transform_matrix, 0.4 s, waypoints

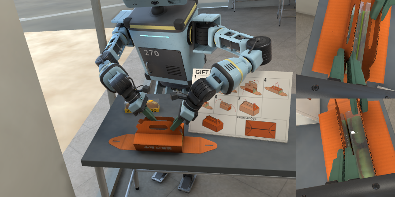R 526 178 125, -20 56 -80, 94 33 0, 1. L 536 278 117, 19 -54 -82, -94 -33 0, 7. Base. Camera 1326 672 732, -74 -47 -47, -50 86 -9
right matrix: -0.264 0.944 -0.198 0.526 0.759 0.330 0.561 0.178 0.595 -0.002 -0.804 0.125; gripper: 0.001
left matrix: 0.267 -0.945 0.191 0.536 -0.776 -0.328 -0.539 0.278 0.572 -0.004 -0.820 0.117; gripper: 0.007
base: 0.000 0.000 0.000

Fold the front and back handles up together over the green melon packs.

right matrix: -0.263 0.946 -0.191 0.527 0.761 0.325 0.562 0.178 0.593 0.003 -0.805 0.124; gripper: 0.000
left matrix: 0.265 -0.947 0.181 0.535 -0.774 -0.321 -0.545 0.278 0.575 0.004 -0.818 0.115; gripper: 0.044
